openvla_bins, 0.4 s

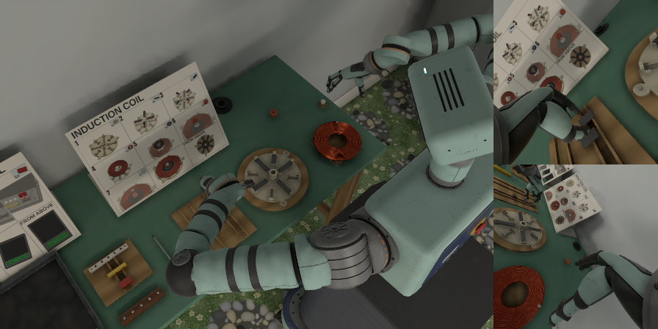R 296 -218 1315, 0 54 84, -97 -22 14, 81, tips 13 -10 103, 20 89 104, 5 90 105. L -103 90 1311, 0 53 85, 65 64 -41, 14, tips 12 -21 104, 13 -58 105, 6 -36 62. Base. Camera 1960, 0 -53 -84

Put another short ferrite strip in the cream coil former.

128 128 128 128 128 128 255 128 128 128 128 128 128 128 128 128 125 127 134 128 128 128 33 128 126 128 128 130 128 128 128 128 128 128 128
